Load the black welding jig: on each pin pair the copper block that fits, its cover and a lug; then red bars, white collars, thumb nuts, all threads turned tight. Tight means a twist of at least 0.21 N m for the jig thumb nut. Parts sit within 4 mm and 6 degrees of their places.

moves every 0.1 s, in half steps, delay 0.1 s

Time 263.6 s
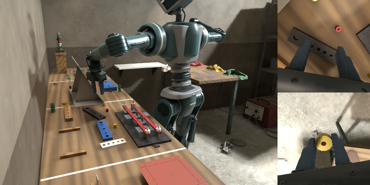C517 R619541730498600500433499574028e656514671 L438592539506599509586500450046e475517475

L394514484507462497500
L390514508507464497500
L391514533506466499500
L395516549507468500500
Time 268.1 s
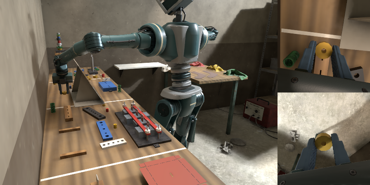C517 R575542705499600500402499522028e644511681 L385597555492597522596502528028e445516504

R402514445500462500500e436480537 L528482435500476500500
R401518444500460500500 L528486435500476500500
R402520445501460503500 L529488436500476500500
R404524446501462503500 L529492436500476500500
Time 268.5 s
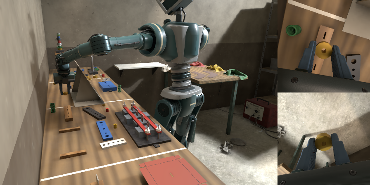C517 R555545693499600500400499494028e631507689 L391594542488597521589501545028e455518491

R404526446499462502500 L529494436500476500500
R404530446500462500500 L524498440500476500500
R406534447500462500500 L523502446498480499500
R407540448502464501500 L520504454501482498500
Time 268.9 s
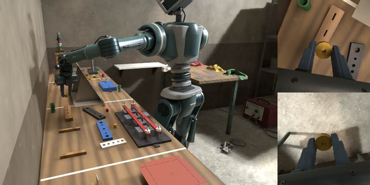C517 R536551682499600500406499467028e612506695 L396593529484597518580502559028e466519481

R412548449501464503500e405508504 L515506465501486498500
R415554451501466503500 L508508479500492500500e515506491
R425564457500470500500 L504508490e507510497
R437572465500474500500 Le503508499
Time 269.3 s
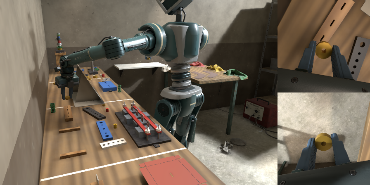C517 R516563670499600500418499442028e587510696 L399594522483597517575502566028e472521478

R455574474500482500500
R472568484501490503500
R487550494501494503500
R497524498500498500500
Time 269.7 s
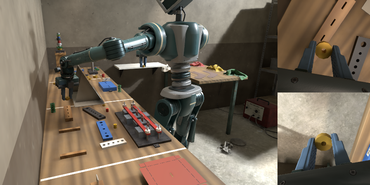C517 R509576666499600500424499435028e579515694 L399594522483597517575502566028e472521478

hold
L500500500
hold
B500500502
B499499508
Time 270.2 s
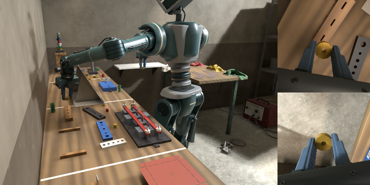C517 R509578666499600499424499435028e578517694 L399594522483597517575502566028e472521478

B498499516
B497498525
B496497534
B495496542
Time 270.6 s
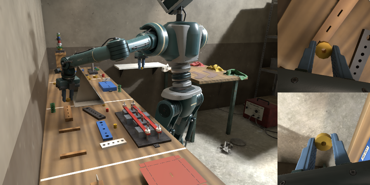C517 R504578662499600499429499430028e572517695 L404594511482597515571502571028e480521471

B495496550
B494496557
R500500500 B493495563
B492494568
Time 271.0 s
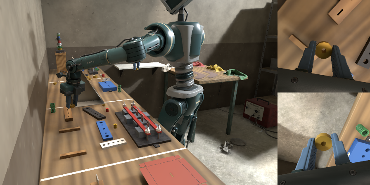C517 R493578651499600499441499419028e555517694 L419595486480597512559502581028e500521459

B492493574
B492493578
B492493582
B491493584
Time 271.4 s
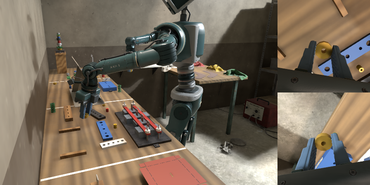C517 R483578636499600499458499409028e538517690 L442594459478597508542502591028e522521449

B491493586
B491492586
B491492586
B491493585
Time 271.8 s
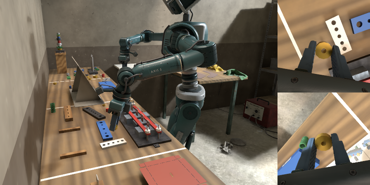C517 R475578613500600499481499402028e515517680 L479595432477597503518502598028e559521443

B491493583
B491493580
B492493575
B493494571
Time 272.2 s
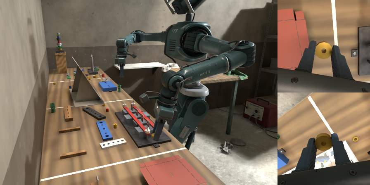C517 R472578590500600499505499400028e495517665 L519594415477597497494502600028e595521445

B493495565
B493495559
B494496552
B495496545
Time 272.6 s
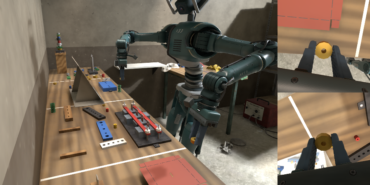C517 R474578573500600499523499403028e482517649 L552595409477597493476502597028e622521452

B496497537
B497498529
B498499520
B499499511
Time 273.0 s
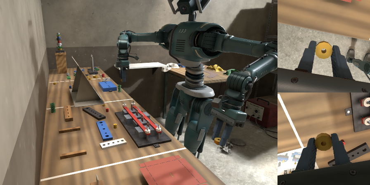C517 R476578563500600499533499406028e476517639 L571594409478597491466502594028e638521459

hold
hold
hold
hold
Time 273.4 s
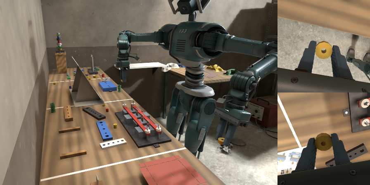C517 R477578563500600499534499406028e475517638 L573594409479597490465502594028e640521461

hold
hold
R500494488500496500500 L479492515500490500500
R502488475500492500500 L455486530500478500500
R504490460500488500500 L433486545500470500500
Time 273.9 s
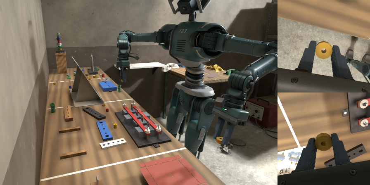C517 R477577561500600499536499407028e475516637 L570593411479597489461502592028e640521461

R505498451500484500500 L423494553501464498500
R506508442500482500500 L417498556501460498500
R507516438500480500500 L417500556500458500500
R508524436501480498500 L417500556500458500500
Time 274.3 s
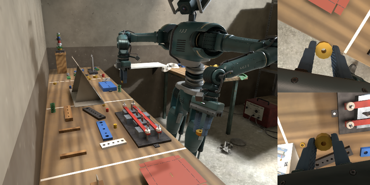C517 R478577550501600499546499411028e475517627 L554592421483597484439502579028e632518455

R508530439501480498500 L416502558502460501500
R505538444500480500500 L416504558502460501500
R503542450499482502500 L417506559500458500500
R504546460500486500500 L417506556500458500500
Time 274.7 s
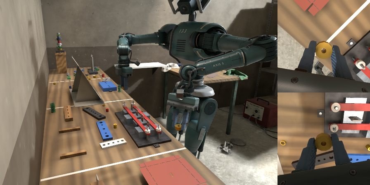C517 R479585537501600500560499420028e477521611 L533593435489597479416502555028e611516446

R506546468500490500500e510514478 L417508556500458500500e385486483
R503546481500494500500e510522478 L420510555500460500500
R500540488 L422510552499462502500
R502530494500498500500 L434518548502466501500
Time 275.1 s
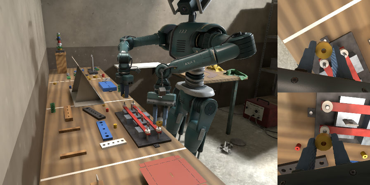C517 R480593532502600500564499423028e479525606 L518595445494597477405502532028e593513444

R501520498 L449520536502474501500
L473512521500486500500
R500502500
hold
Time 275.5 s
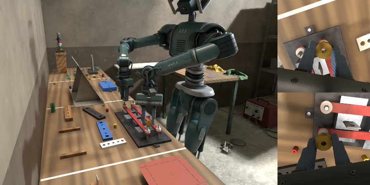C517 R480597532501600500564499423028e480527605 L509598451498597476402502517028e577514446

hold
R500502500 L496502500501500503500
R497506501498500499500 L494506501
R497510501 L497510501502500501500
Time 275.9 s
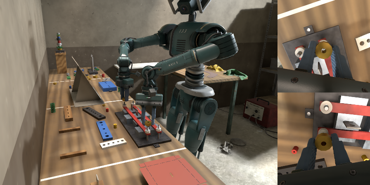C517 R480598532501600500564499423028e480528605 L509599451497597477402501517028e577514446

R497512501 L499512502
R500512500 L500512500
R503512499 L500512500
R502514501 L500512500
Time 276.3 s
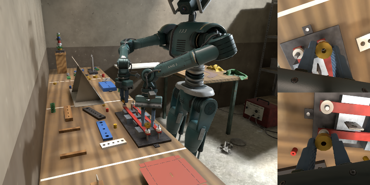C517 R479600532502600499564498423028e480529605 L509602451497597477402501518028e576515446

R500512500 L500512500
R500508500 L500508500
hold
hold
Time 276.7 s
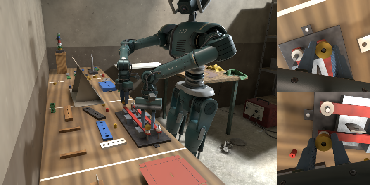C517 R480602532502600500564499423027e480530605 L509603452497597477402501517028e575516446

L500502500500500500510
hold
hold
hold
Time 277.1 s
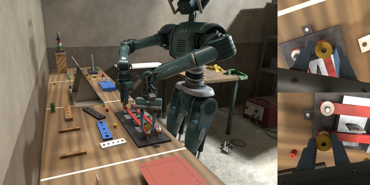C517 R480602532502600500564499423027e480530605 L509603452496597477402501518038e575516446

L500500500507500500500
L500500500519500496500
L500502500528500494500
L499502502532500494500
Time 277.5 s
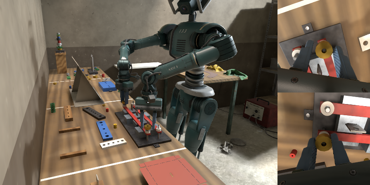C517 R480602532502600500564499423027e480530605 L509603452498599485402501517038e576516446

L499502502525500497500
L500502500513500499500
hold
hold
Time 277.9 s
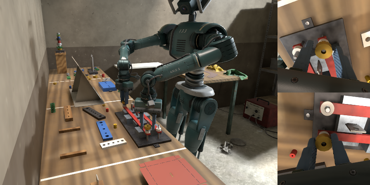C517 R480602532502600500564499423027e480530605 L509604452500600500402500517038e577517446

R501502498500508500500 L498500499500508500462
R501502498500522500500 L498500499500520500500
R501502498500554500500 L500500500500548500500
R499502497500588500500 L500500500500578500500
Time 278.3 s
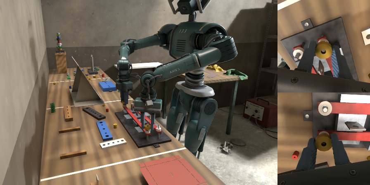C517 R480602532501600500549499413027e480530605 L509604452500600500406500533027e577517446

R499502497500606500500 L500500500500592500500
R499502497500610500500 L500500500500594500500e503496499
R499502497501610498500 L500500500500594500500
R499502497501610498500 L500500500500596500500
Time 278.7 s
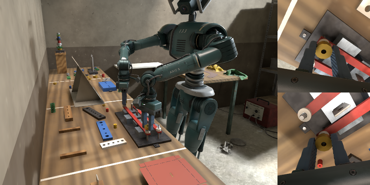C517 R480602532502600500476500403027e481532605 L509604452500600500446501584027e577517446

R499502497500612500500 L501500498502596501500
R499502497502612501500 L501500498502596501500e503496499
R499502497502610501500 L501500498500594500500
R499502497500610500500 L499500497500594500500
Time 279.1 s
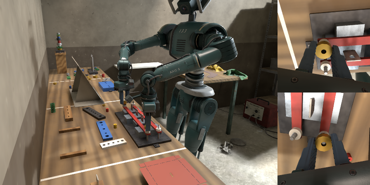C517 R480602532501600500420501440027e481533605 L509604452500600500504500600027e577517446

R498502496500612500500 L499500497500594500500
R497504498501612498500 L499500497500594500500e503496499
R497504498501610498500 L499500497500596500500
R498504499500610500500 L499500497500596500500
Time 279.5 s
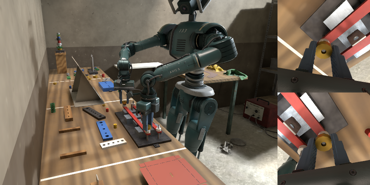C517 R479602532501600500403501523027e482535605 L509604452500600500572500570027e577517446

R498504499500612500500 L499500497502596501500e503496499
R498504499501612498500 L499500497502594501500
R498504499503610499500 L499500497500594500500
R498504499503610499500 L499500497500594500500
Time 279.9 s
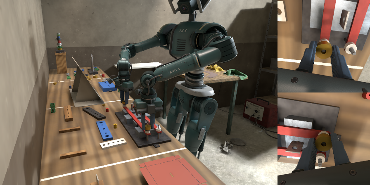C517 R479602532502600500440501580027e482537606 L509604452500600500598500518027e577517446

R497504501500612500500 L499500497500596500500e503496499
R497504501502612501500 L499500497499596502500
R497504501502610501500 L498500496499596502500
R497504501502610501500 L498500496500594500500
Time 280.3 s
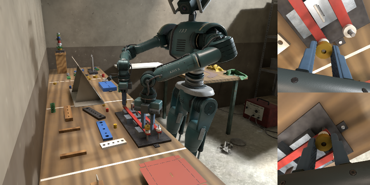C517 R479602532502600500523500597027e483540606 L509604452501600500583499444027e577517446

R499504502503612499500 L498502496502594501500e500498500
R499504502503612499500 L498502496502594501500
R499504502503612499500 L498502496501596503500
R500504500503604499500 L498502496501590503500e498494499
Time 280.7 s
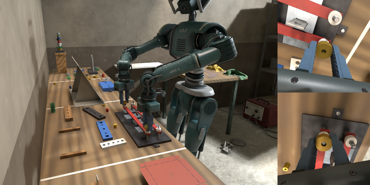C517 R479602532502600499585499552027e484544606 L509604452501600500530500405027e577517446

R499504502503566499500 L497502498500558500500
R499504502503526499500 L497500498500522500500
hold
hold
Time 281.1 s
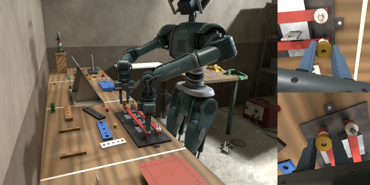C517 R479602532501600499597499525027e485545606 L509604452501600500505500400027e576516446

R500504500501492498510 L497500498500492500510
R500504500501478498500 L497500498500478500500
R500502500501444498500 L498500499500442500500
R500498500500410500500 L502502501500406500500
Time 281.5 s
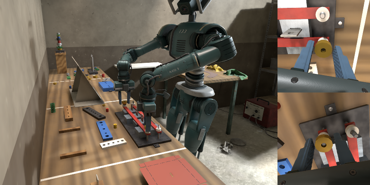C517 R479603532502600500593498536037e485545606 L508604451501600500515500401037e576516446

R500498500500392500500 L502500501500388500500
R500498500500388500500 L502500501500386500500
R498498499498388499500 L500500500500384500500e500498500
R499498497498388499500 L500500500500384500500
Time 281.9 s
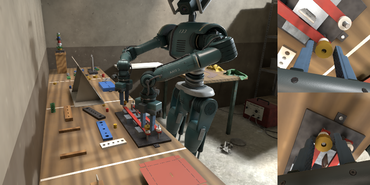C517 R479602532502600501543499590037e483542606 L509604452501600500581500441037e577517446

R498498499497388501500 L500500500500384500500
R503500499497388501500 L502502501499386497500e500498500
R500500500500388500500 L500500500501386498500
R500500500500388500500 L497498501500384500500
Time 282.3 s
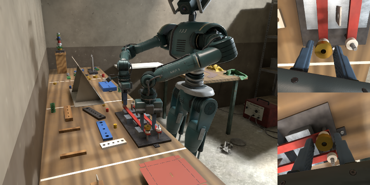C517 R480602531502600500465501594037e482539606 L509604452501600500598499519037e577517446

R500500500500388500500 L500500500500384500500
R500498500497388501500 L500500500498384499500e500496500
R500500500498388499500 L500500500498384499500
R499500502500388500500 L500500500500384500500
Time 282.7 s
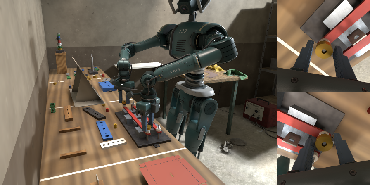C517 R479602531501600500408501540037e482536605 L509604452500600500552500585037e577517446

R498500499500388500500 L500502500501386498500e500498500
R501500498498388499500 L500500500500386500500
R500500500498388499500 L500498500500384500500
R499500502500388500500 L500500500500384500500
